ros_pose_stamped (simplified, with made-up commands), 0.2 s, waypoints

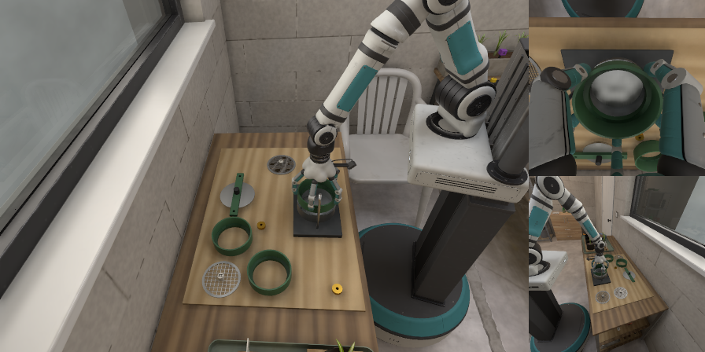R 420 225 112, 0 0 -100, 62 79 0, 124, tips 0 -70 147, 68 -22 147, 42 57 147, -41 56 147, -65 -22 147. Base. Camera 299 939 903, 28 -65 -70, -94 -33 -6
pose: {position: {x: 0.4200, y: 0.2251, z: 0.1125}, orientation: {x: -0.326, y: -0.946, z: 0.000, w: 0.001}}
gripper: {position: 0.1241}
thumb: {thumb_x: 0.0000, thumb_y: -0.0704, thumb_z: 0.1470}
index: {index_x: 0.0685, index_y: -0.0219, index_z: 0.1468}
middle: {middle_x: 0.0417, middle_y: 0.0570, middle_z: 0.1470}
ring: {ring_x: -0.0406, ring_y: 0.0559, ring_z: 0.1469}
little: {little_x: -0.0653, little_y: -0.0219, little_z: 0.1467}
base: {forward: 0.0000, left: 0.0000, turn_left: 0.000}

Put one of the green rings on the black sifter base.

pose: {position: {x: 0.4208, y: 0.2250, z: 0.1060}, orientation: {x: -0.326, y: -0.945, z: 0.001, w: 0.002}}
gripper: {position: 0.1096}
thumb: {thumb_x: 0.0000, thumb_y: -0.0540, thumb_z: 0.1475}
index: {index_x: 0.0403, index_y: -0.0147, index_z: 0.1466}
middle: {middle_x: 0.0265, middle_y: 0.0362, middle_z: 0.1468}
ring: {ring_x: -0.0246, ring_y: 0.0342, ring_z: 0.1456}
little: {little_x: -0.0399, little_y: -0.0129, little_z: 0.1455}
